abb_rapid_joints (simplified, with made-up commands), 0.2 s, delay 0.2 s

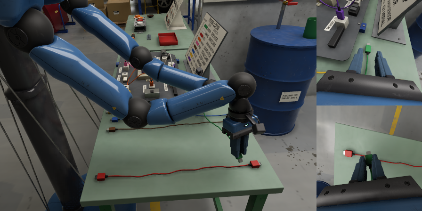R joints 7 39 76 -10 -109 -123, 650 -320 97, 7 -16 -98, -93 -38 0, 18. L joints -27 48 32 -51 -109 -64, 607 128 59, -4 85 -53, 100 6 1, 32. Torso joints 676. Base. Camera 390 -820 634, 2 83 -56, 100 -5 -4
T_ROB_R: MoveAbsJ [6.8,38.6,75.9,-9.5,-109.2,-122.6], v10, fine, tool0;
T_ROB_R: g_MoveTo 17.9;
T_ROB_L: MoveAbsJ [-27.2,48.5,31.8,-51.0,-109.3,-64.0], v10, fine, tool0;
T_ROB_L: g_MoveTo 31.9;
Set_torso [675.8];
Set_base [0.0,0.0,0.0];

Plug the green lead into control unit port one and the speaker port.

T_ROB_R: MoveAbsJ [6.9,38.4,76.2,-9.4,-109.1,-122.6], v10, fine, tool0;
T_ROB_R: g_MoveTo 0.0;
T_ROB_L: MoveAbsJ [-27.1,48.3,32.2,-50.9,-109.3,-64.1], v10, fine, tool0;
Set_base [0.1,-0.1,0.0];
